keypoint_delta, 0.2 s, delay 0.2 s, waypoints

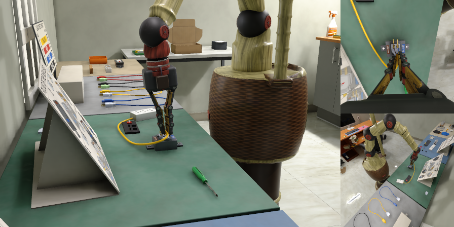R -16 347 1026, 10 99 3, 97 -10 22, 5. Base. Camera 419, 0 29 96, 100 1 0

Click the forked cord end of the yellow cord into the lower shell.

R501510497503499503493501501 B500499500
